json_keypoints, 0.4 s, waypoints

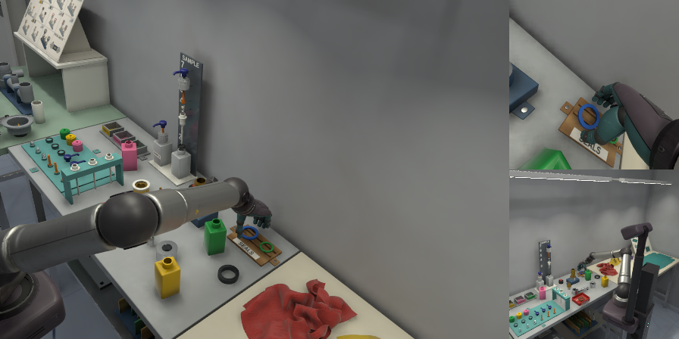R 639 -259 39, 2 0 -100, 100 -7 2, 66, tips 15 6 124, 21 87 126, 4 87 125, -12 88 121, -27 86 110. Base. Camera -160 -702 857, 72 41 -55, 56 -82 13
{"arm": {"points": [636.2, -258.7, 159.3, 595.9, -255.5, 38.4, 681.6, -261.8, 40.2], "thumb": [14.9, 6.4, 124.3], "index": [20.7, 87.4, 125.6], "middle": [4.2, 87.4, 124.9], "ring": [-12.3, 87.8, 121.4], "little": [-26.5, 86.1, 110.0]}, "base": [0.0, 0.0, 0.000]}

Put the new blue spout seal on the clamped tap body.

{"arm": {"points": [636.5, -258.2, 145.8, 603.9, -255.6, 25.1, 674.1, -260.8, 26.5], "thumb": [14.9, 14.4, 124.3], "index": [20.7, 81.2, 125.6], "middle": [4.3, 78.5, 124.9], "ring": [-12.3, 78.9, 121.4], "little": [-27.5, 86.0, 108.8]}}
